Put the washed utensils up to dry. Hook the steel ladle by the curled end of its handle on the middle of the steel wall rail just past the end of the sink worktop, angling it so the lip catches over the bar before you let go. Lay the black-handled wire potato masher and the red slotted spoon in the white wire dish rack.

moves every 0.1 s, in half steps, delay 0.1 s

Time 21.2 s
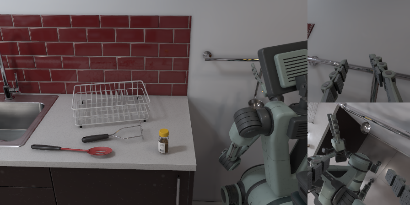C527 R700601594446584506581550530116e771618557 L625624608467442574590456506053e594727554

L403426485519462467500e538452566
L394436487514456471500e535454556
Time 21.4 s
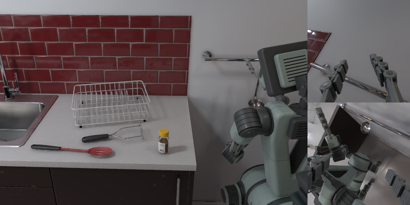C527 R700601594446584506581550530116e771618557 L614616606450442564582445514053e598722561

L387446488509452473500e531454549
L383458488504450475500e511448555
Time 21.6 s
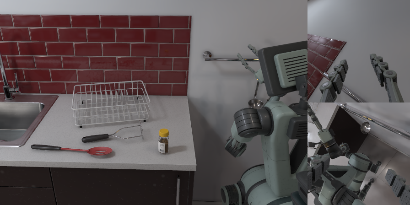C527 R700601594446584506581550530116e771618557 L602610605433446552572436526053e601717567

L381466487500448473500e484440563
L378474484496448471500e479438559
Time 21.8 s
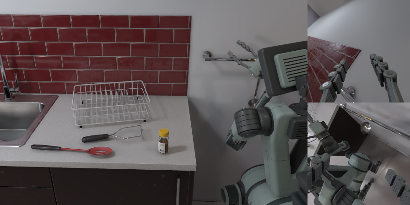C527 R700601594446584506581550530116e771618557 L589606604420453537559429539053e600710574

L378482479493450470500e490444546
L378492475492452467500e495448538
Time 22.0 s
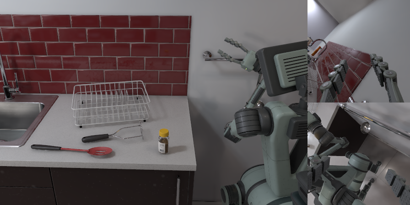C527 R700601594446584506581550530116e771618557 L576604601409464522542424550053e599704579

L379500473489454463500e493446537
L379506469489456459500e488442537
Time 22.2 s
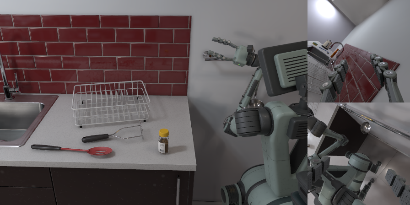C527 R700601594446584506581550530116e771618557 L562604598403478506521421558053e598698583

L381514465488460456500e482438536
L384522460488464452500e474436534
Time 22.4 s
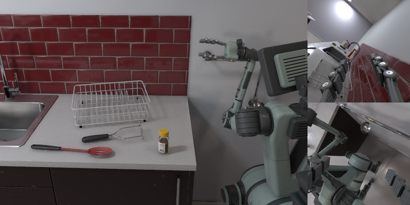C527 R700601594446584506581550530116e771618557 L549605594401494491499422562053e596691587

L386528454488466447500e482432531
L390532452489468445500e479428528
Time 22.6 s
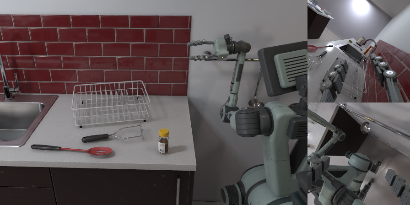C527 R699601594446584506581550530116e771618557 L537608589404514478475427564053e594684591

L392534448489472445500
L391534445491478446500e467422521
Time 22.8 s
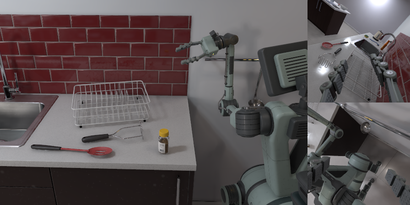C527 R700601594446584506581550530116e771618557 L525612584412532466453437562053e590676593

L392532443492482449500e471420517
R500500500 L395530441491488451500e467412512
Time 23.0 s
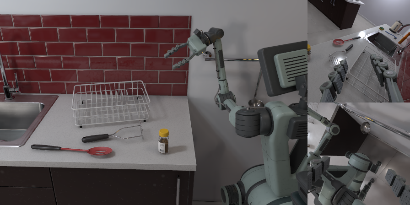C527 R700601594446584506581550530116e771618557 L514615578422548459437449559053e588667595

L397532437493492452500e459412506
L400540436496498451500e462406501
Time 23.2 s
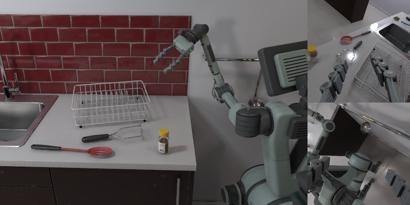C527 R699601594446584506581550530116e771618557 L503619571434560455427464558053e583657596

L404546436497504449500e445412493
L409554436501508449500e437410484
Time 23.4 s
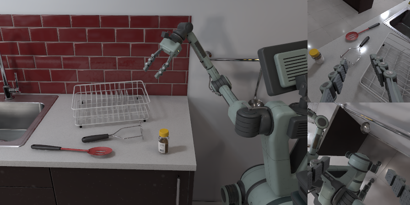C527 R699601594446584506581550530116e771618557 L493624564447572454422480559053e578647595

L412562435505514446500e426416474
L420570437509522446500e415424464
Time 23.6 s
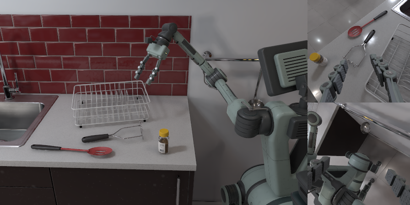C527 R699601594446584506581550530116e771618557 L483630558462582457421495562053e570637593

L427576441516526445500e419416452
L430578447521534450500e419420444
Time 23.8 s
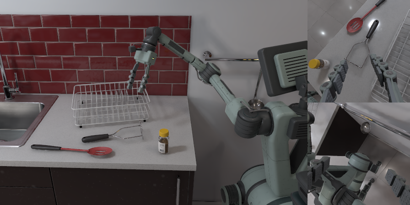C527 R699601594446584506581550530116e771618557 L476638551477591465428508569053e561628588

L431578450524542456500
L426578452523546467500
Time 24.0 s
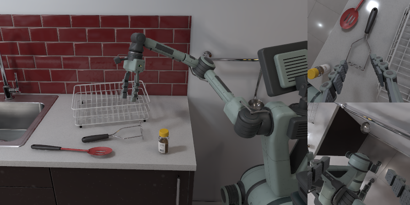C527 R700601594446584506581550530116e771618557 L469647546489596476441513579053e551621581

L418574454524548479500
L415564460521546493500
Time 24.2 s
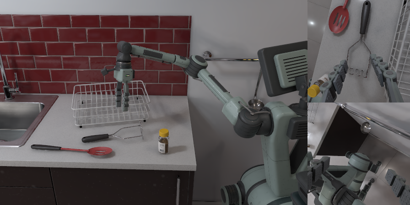C527 R699601594446584506581550530116e771618557 L460655542495599486457511590053e541618573

L420552462517542502500
L440538472513532504500
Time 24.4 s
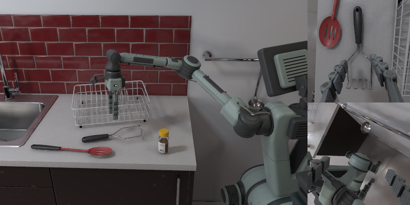C527 R699601594446584506581550530116e771618557 L452660538494600493472505596053e534618567

L458526481509522504500
L477512488
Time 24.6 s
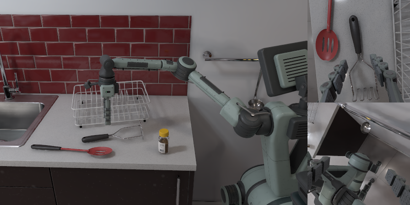C527 R699601594446584506581550530116e771618557 L447663536493600498480501598053e531617563

hold
hold
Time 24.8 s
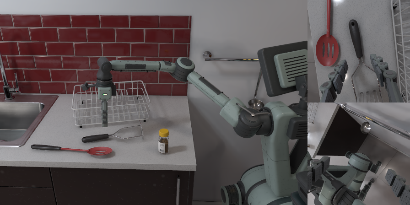C527 R699601594446584506581550530116e771618557 L446664535493600498481500598053e530617563

hold
L499518497
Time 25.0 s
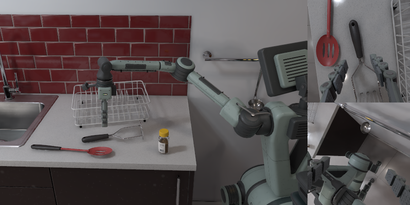C527 R699601594446584506581550530116e771618557 L446664535492600498481500598053e531617563

L500540500500502500500
L500562500
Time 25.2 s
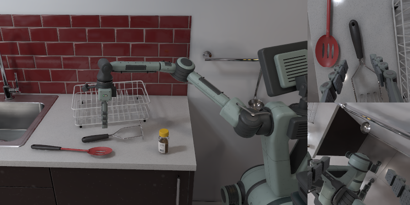C527 R699601594446584506581550530116e771618557 L446668535492600498482500598053e531619564

L498574499500502500500
L499568497
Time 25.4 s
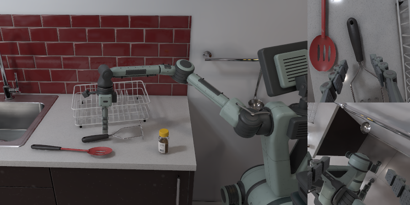C527 R699601594446584506581550530116e771618557 L446676535492600498482500598053e530622566

L500554500
L500534500
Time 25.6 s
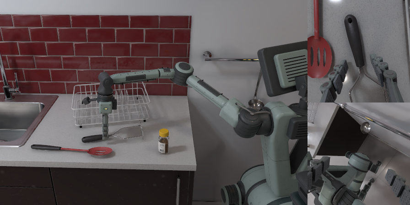C527 R699601594446584506581550530116e771618557 L446682535492600498483500598053e530625567

L500520500
L500510500
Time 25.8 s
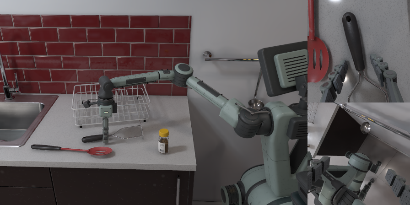C527 R699601594446584506581550530116e771618557 L446685535492600498483500598053e530626567

hold
hold
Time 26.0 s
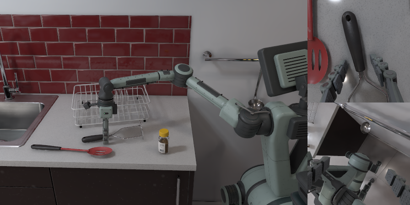C527 R699601594446584506581550530116e771618557 L446685535492600498483500598053e530626567

L500498500500500500460
L500498500500500500460
L500500500500500500460
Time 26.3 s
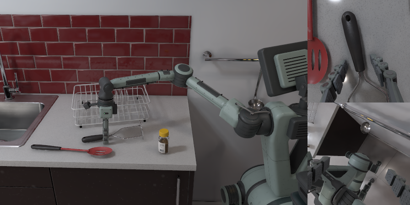C527 R699601594446584506581550530116e771618557 L446685535492600498483500598053e530626567

hold
L500500500500500500460
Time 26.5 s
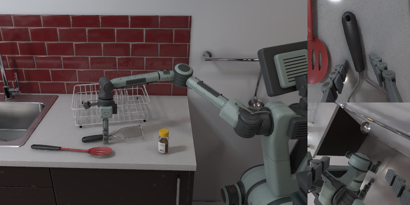C527 R699601594446584506581550530116e771618557 L446685535492600498483500598040e530626567

L501500498500500500466
hold
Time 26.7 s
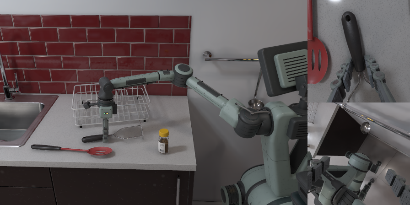C527 R699601594446584506581550530116e771618557 L446685535492600498483500598022e530626567

L500500500
hold
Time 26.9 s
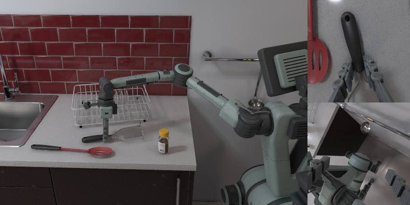C527 R699601594446584506581550530116e771618557 L446685535492600498483500598021e530626567

hold
hold
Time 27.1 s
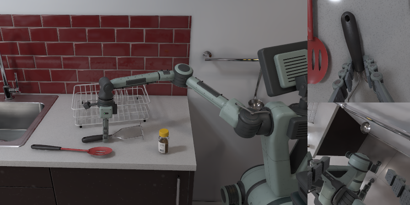C527 R699601594446584506581550530116e771618557 L446685535492600498483500598021e530626567

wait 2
L499490502
L498474504
L499450511499502497500
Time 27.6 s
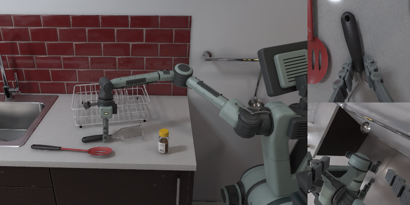C527 R699601594446584506581550530116e771618557 L446684535492600498483500598021e530625567

L496426521500502496500
L495410533501500494500
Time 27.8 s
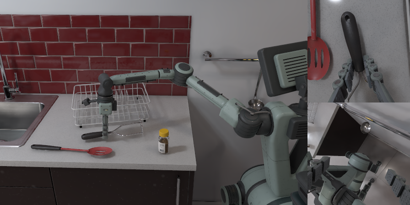C527 R699601594446584506581550530116e771618557 L446677537493600498483501599021e530622565

L493402546501500494500
L495408564501500498500
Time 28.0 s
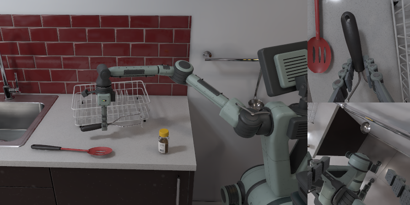C527 R699601594446584506581550530116e771618557 L445667541496600498483501599021e529619561

L495424582
L499446600503498504500
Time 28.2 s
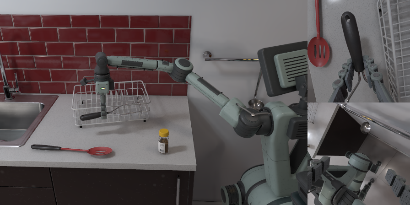C527 R699601594446584506581550530116e771618557 L444657549496600498483501599021e529616559

L501466610504496506500
L501486606504498506500
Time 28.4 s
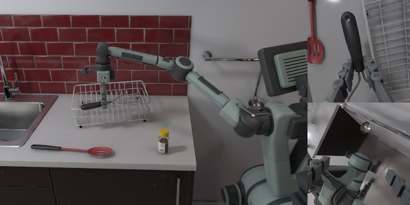C527 R699601594446584506581550530116e771618557 L444652560494600499482500598021e529616560

L501502592500500504500
L500512567
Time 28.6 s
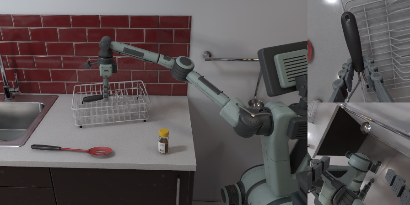C527 R699601594446584506581550530116e771618557 L444651571492600499481500598021e529617561

L500514545
L499508520
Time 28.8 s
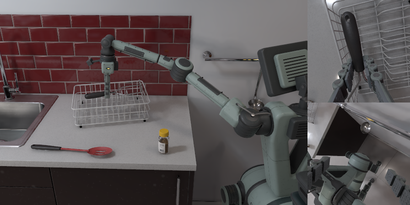C527 R699601594446584506581550530116e771618557 L444653578492600498481500598021e528618560

L499502506500502500500
hold
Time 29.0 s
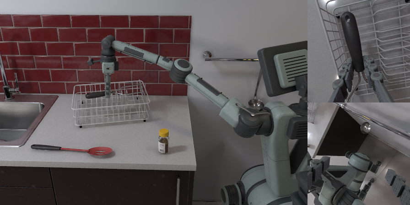C527 R699601594446584506581550530116e771618557 L444653580492600498481500598021e528619560

hold
L500512500
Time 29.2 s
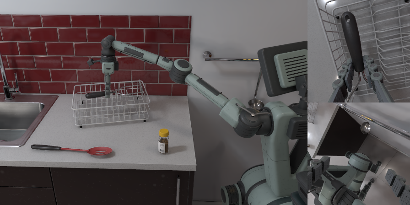C527 R699601594446584506581550530116e771618557 L444654580491600498482500598021e528619560

L500530500
L497552501
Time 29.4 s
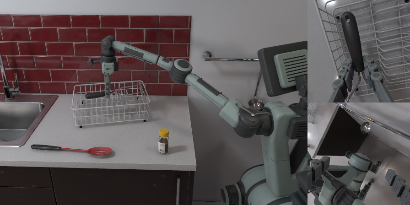C527 R699601594446584506581550530116e771618557 L444655580491600498482500598021e529620562

L495568502
L494574504
